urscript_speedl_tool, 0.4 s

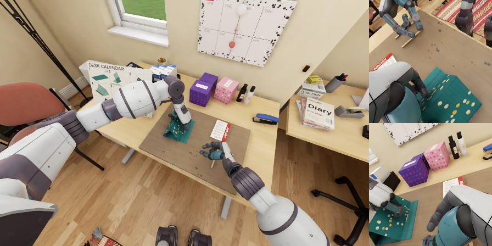R 100 630 283, -75 57 34, 50 16 85, 1, tips 21 42 154, 24 74 155, 9 54 93. L -41 654 463, -29 93 22, -75 -37 55, 34, tips 24 -20 138, 23 -95 140, 8 -54 93. Base. Head 8 55. Camera 720, 0 82 58, 100 0 0

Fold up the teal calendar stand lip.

speedl(in_tool([0.000, 0.000, 0.000, 0.00, 0.00, 0.00]), a=5) # right
rq_move(252) # right
set_thumb([0.000, 0.000, 0.000]) # right
set_index([0.000, 0.000, 0.000]) # right
set_middle([0.000, 0.000, 0.000]) # right
speedl(in_tool([0.013, -0.017, -0.009, 0.00, -0.19, 0.48]), a=5) # left
rq_move(215) # left
set_thumb([0.000, 0.000, 0.000]) # left
set_index([0.000, 0.000, 0.000]) # left
set_middle([0.000, 0.000, 0.000]) # left
set_base([0.000, 0.000, 0.000])
set_head([0.00, 0.00])
